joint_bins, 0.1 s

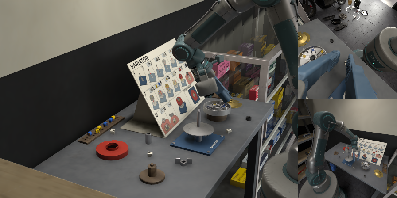R joints -4 21 112 -27 78 -29, 416 -81 139, -41 -48 -78, -74 67 -3, 22. Torso joints 92. Base. Camera -420 1112 719, 67 -64 -38, -70 -72 -1

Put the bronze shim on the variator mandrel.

136 129 124 132 123 140 62 128 128 128 128
